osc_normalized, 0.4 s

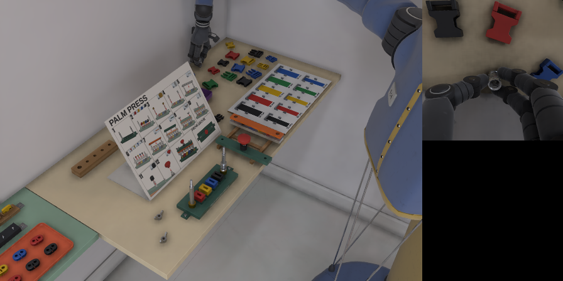R 723 -860 26, 9 -5 -99, 53 85 1, 7, tips 0 -17 176, 15 17 178, -15 8 177. Camera 604 997 1156, 3 -76 -65, -100 -3 0

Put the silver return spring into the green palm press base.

[-0.001, 0.004, 0.069, 0.000, 0.000, 0.000, 1.00, 0.000, 0.000, 0.000, 0.000, 0.000, 0.000, 0.000, 0.000, 0.000]
